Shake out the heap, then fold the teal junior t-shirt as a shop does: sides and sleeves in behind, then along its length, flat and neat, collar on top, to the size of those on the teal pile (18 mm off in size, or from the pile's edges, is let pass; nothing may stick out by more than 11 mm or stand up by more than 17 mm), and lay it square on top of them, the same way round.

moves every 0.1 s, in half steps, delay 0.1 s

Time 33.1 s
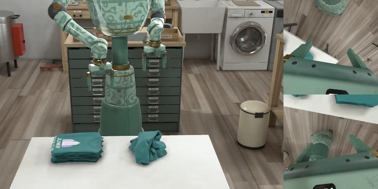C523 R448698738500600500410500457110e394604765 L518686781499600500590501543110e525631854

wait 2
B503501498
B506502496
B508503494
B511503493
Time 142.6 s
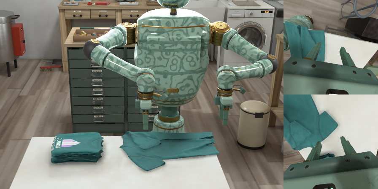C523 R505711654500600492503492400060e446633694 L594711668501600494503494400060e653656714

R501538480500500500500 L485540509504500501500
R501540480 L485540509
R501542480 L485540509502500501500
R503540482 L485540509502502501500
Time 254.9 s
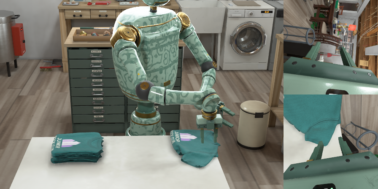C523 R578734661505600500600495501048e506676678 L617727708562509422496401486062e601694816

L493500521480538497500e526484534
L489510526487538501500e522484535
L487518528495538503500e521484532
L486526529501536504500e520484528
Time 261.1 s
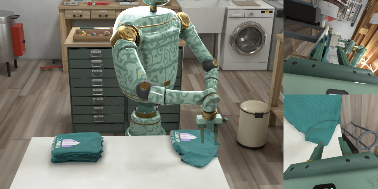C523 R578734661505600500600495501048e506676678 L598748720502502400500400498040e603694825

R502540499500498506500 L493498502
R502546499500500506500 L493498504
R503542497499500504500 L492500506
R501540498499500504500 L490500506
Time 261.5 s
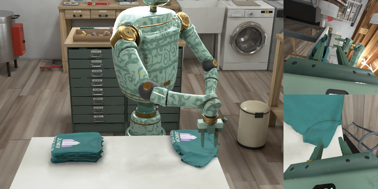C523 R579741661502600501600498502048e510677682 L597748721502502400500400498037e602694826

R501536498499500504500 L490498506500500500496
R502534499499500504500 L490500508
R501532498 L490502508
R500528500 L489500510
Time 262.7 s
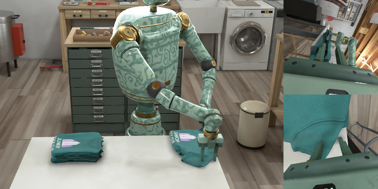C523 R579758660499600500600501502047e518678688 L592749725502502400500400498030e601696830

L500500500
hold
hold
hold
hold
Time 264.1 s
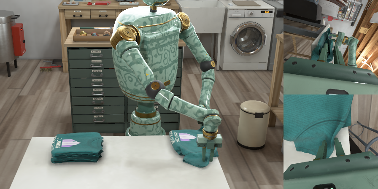C523 R578758660498600499600502502020e517679688 L590749724502502400500400498012e600696829

R491508502502500501493 L500506500500500500497
R489508501 L500506500
R490508499500500500496 L500506500500500500497
R487508501 L500506500
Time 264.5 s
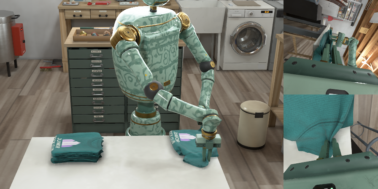C523 R576758660498600500600502502007e515680687 L590751724502502400500400498003e599697828

R489508501 L498504499500500500503
hold
R494508500
R494508500502500501495 L501500498500500500497
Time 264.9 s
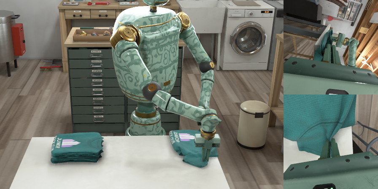C523 R576758660499600499600501502006e513681686 L590751724502501400500400499004e599697828

hold
R494508500
hold
hold
hold
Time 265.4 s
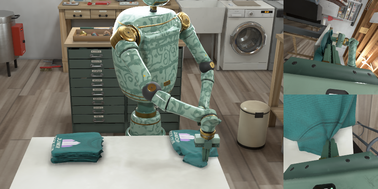C523 R575758660499600500600501502003e513681686 L590752724502501400500400499003e599697828

hold
L500500500
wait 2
R492502500 L502490501501500490500
R489494501 L506480500501500480500
R489486501 L507474498500502475500
R491482502501500498500 L504474499500502475500
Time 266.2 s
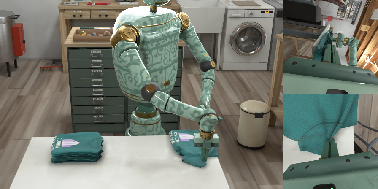C523 R574757660498600500600502502003e511681686 L591749724502502400491400498003e600697829

R491482502 L502474499501500473500
R491482502 L501474498501500473500
R491482502 L500474500499502473500
R491482502 L500474500499502471500
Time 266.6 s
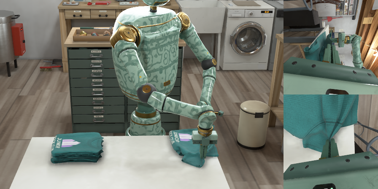C523 R572753661499600500600501502003e506681683 L592743724502502400470405498003e603694833

R491482502 L500474500499500471500
R491482502 L498474499501500471500
R491482502 L496472499500500469500
R491484504 L494472500500500469500
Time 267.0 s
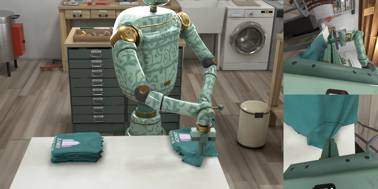C523 R571750661499600500600501502003e504681682 L592738724502502400452412497003e604693835

R489484501 L492474500500500469500
R489484501 L492472500500502467500
R489484501 L490472499500502467500
R489484503 L487472501500500467500
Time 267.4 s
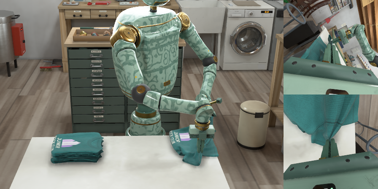C523 R569746661499600500600501502003e501681680 L590733724502502400433426497003e604693838

R489482503 L485472500501500465500
R489482503 L484472500499500465500
R487484501 L484472500499502465500
R489484501 L484470500499500463500
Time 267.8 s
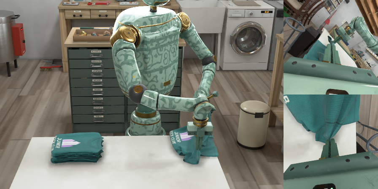C523 R566743662499600500600501502003e498680678 L587727724503501400416445497003e604693841

R489484501 L482470499499500463500
R489486501 L480472499501500465500
R491490502 L488480499500500477500
R496496501
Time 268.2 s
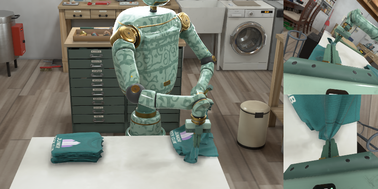C523 R564740662499600500600501502003e495679677 L584721723503501400405468497003e602693843

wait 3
L498500501
hold
hold
R502498501 B499499500
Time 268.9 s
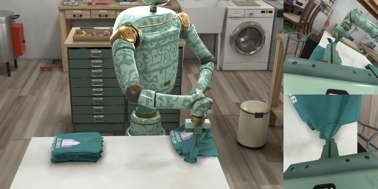C523 R564740662499600500600501502003e494679676 L583721723503500400405469497003e602693843

R506498502 B498498500
R510500501 B497497500
R512500501 B495496500
R516500502 B494495500
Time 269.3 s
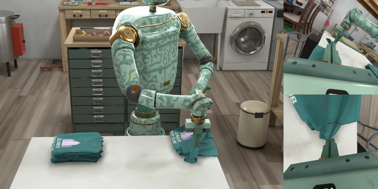C523 R564740662499600500600501502003e495679677 L582721723503500400405469497003e600693843

R518498503 B493494500
R521498499 B491493500
R525498500 B490492500
R524498502 B490492500
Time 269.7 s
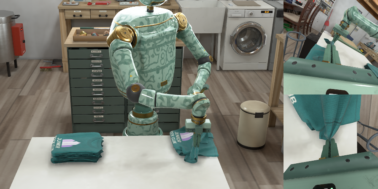C523 R564740662499600500600501502003e495679678 L578721723503500400405469497003e596693843

R528498503 B489491500
R531500500 B488490500
R532498502 B487490500
R531498502 B487490500
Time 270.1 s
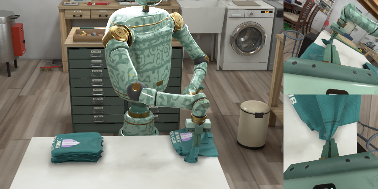C523 R564740662499600500600501502003e496678680 L572721723503500400405469497003e591693843

R533498500 B487489500
R533500500 B487489500
R533498500 B487490500
R531498502 B488490500
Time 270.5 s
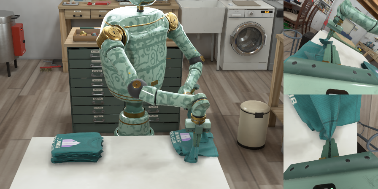C523 R564740662499600501600501502003e497675683 L565721724503500400405469497003e584693843

R532498502 B488490500
R529500501 B488490500
R527498501 B489491500
R524498502 B490492500
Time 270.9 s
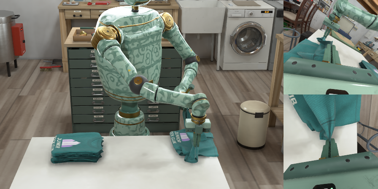C523 R564740663499600501600501502003e498672687 L558721724503500400405469497003e577693843

R524498502 B491493500
R520498501498500499500 B492493500
R516498500 B493494500
R512500501 B495495500
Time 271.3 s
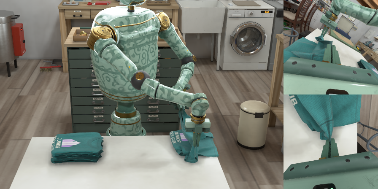C523 R564740663499600500600501502003e500668691 L553721724503500400405469497003e572693843

R512498501 B496497500
B497498500
R504498501
hold
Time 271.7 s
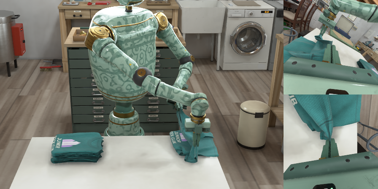C523 R564740663499600500600501502003e502665694 L551721724503500400405469497003e570693843

hold
hold
hold
hold
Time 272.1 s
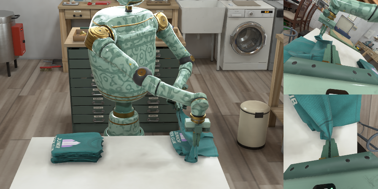C523 R564740663499600500600501502003e502665694 L551721724503500400405469497003e570693843

B498498500
B492493500
B484486500
B476480500
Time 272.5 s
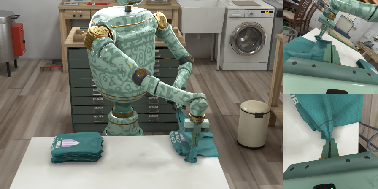C523 R562740663499600500600501502003e500665694 L549721724503500400405469497003e568693843

B469475499
B464470499
B462468500
B461467500
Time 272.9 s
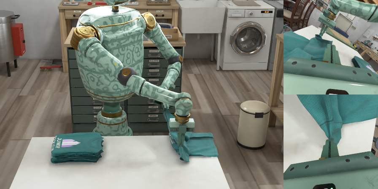C523 R541740663499600500600501501003e479665694 L528721723503500400405469497003e547693843

B462468500
B465471500
B470475499
B476480499
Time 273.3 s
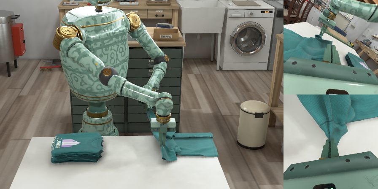C523 R523740662500600500600500501003e463665694 L510721723503500400405469497003e531693843

B484486500
B492493500
hold
hold
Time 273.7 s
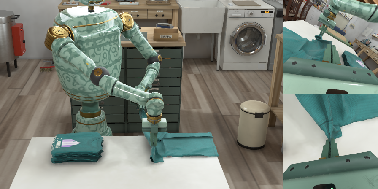C523 R515740662500600500600500501003e453665693 L502721723503500400405469497003e521693843

hold
hold
hold
hold
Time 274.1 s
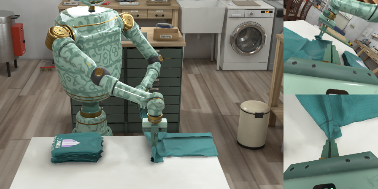C523 R515740662499600500600501501003e453665693 L502721723503500400405469497003e522693843

hold
hold
hold
hold
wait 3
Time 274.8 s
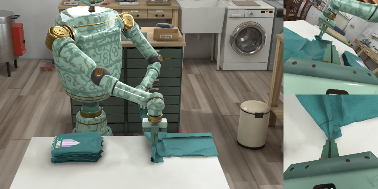C523 R515740662499600500600501501003e453665693 L502721723503500400405469497003e522693843

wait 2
R496502499500500494500 L490508499500500484500
R493504496501500490500 L479516501500500467500
R489506495501500488500 L473520499502500461500
R491504496502500486500 L475518500501500463500
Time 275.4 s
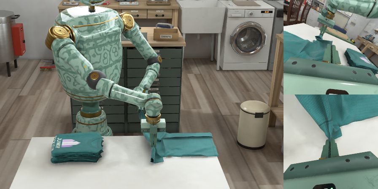C523 R514740662504600500600496501003e449668690 L500723723503500400401484497003e520694842

R492506498502500486500 L477520500499500463500
R492508498502500486500 L479520501500502461500
R493508496500500485500 L477522500501502463500
R493508496500500485500 L477522500501500463500
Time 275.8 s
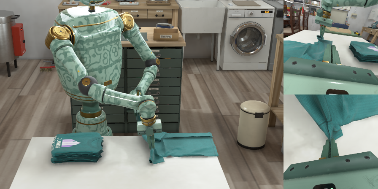C523 R513742661515599500599485501003e438675685 L494728723503499400401515497003e517697840

R490508497502500486500 L479522501501500463500
R490508497502500486500 L482522499501500463500
R493508496500500484500 L482524499501500463500
R493510496500500484500 L482524499501500463500
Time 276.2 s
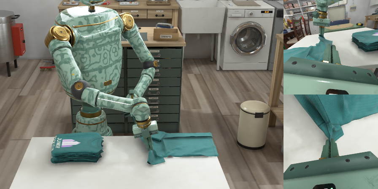C523 R511744660524597500597476501003e432678684 L491732723503499400408538497003e514699838

R491512496500500484500 L481524501501502463500
R492512498500500484500 L481526501501502463500
R492514498502500484500 L482526499499500463500
R491514496500500484500 L484526500499500463500
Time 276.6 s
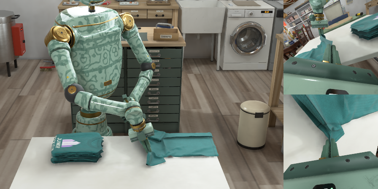C523 R509747660537593501593463501003e422683682 L487739723503499400424564497003e510702835

R491514496500500484500 L484526500501500465500
R492514498500500485500 L485526500501500465500
R494512498500500485500 L485526500501500465500
R494512498500500485500 L489524501502500468500
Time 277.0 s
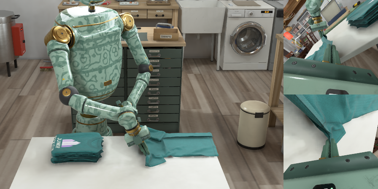C523 R508749659545589501589455502003e417685683 L484744722503498400440580497003e507703833

R492512498502502486500 L490520499502500469500
R494510498502502486500 L492518500502502469500
R496510499500500485500 L492520500502502469500
R496510499499500487500 L494518500499500471500
